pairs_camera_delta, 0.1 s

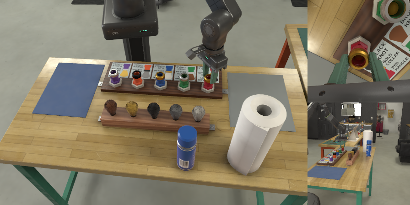R 208 -96 992, 7 64 77, -49 -65 58, 35. Camera 1566, -6 -64 -77

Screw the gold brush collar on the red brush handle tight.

position x=-1 y=+0 z=+0 rotation rx=+2.0 ry=+16.8 rz=+21.1 grip=-8
